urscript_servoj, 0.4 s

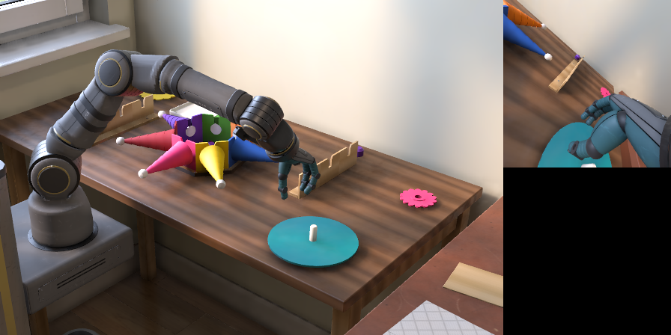R joints 41 30 -41 77 55 70 -77, 321 -432 87, -2 3 -100, 97 -24 -3, 38, tips 13 12 104, 20 63 105, 5 63 105. Torso joints 307. Base. Camera -764 -1234 844, 68 57 -46, 65 -76 1
servoj([0.7112, 0.5301, -0.7210, 1.3449, 0.9638, 1.2206, -1.3437])
rq_move(133)
set_thumb([0.013, 0.012, 0.104])
set_index([0.020, 0.063, 0.105])
set_middle([0.005, 0.063, 0.105])
set_torso([0.307])
set_base([0.000, 0.000, 0.0000])

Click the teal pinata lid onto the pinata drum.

servoj([0.9541, 0.7427, -0.6881, 1.0755, 1.0756, 1.2613, -1.3414])
rq_move(150)
set_thumb([0.013, 0.016, 0.105])
set_index([0.020, 0.062, 0.105])
set_middle([0.005, 0.062, 0.105])
